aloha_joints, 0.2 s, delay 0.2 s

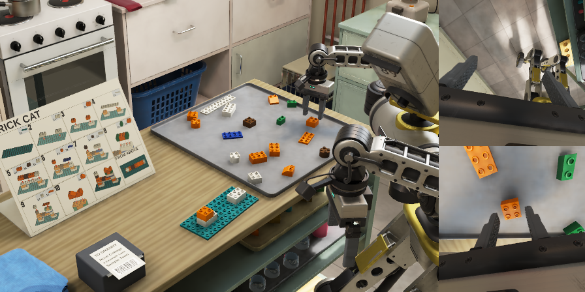R joints 91 129 -91 117 -91 90 -64, 158 -544 47, 0 0 -100, 79 -61 0, 44. L joints 5 121 19 105 127 -102 23, 318 377 283, 0 0 -100, 0 -100 0, 110. Torso joints 305. Base. Camera 631 1316 1081, -7 -85 -52, -100 9 0
[0.082, 2.118, 0.333, 1.833, 2.223, -1.781, 0.406, 1.00, 1.592, 2.246, -1.588, 2.045, -1.580, 1.575, -1.114, 0.40, 0.305, 0.000, 0.000, 0.000]

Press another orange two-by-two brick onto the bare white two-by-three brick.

[0.081, 2.118, 0.333, 1.834, 2.222, -1.780, 0.406, 1.00, 1.587, 2.245, -1.626, 2.049, -1.599, 1.536, -1.107, 0.40, 0.305, 0.000, 0.000, 0.000]
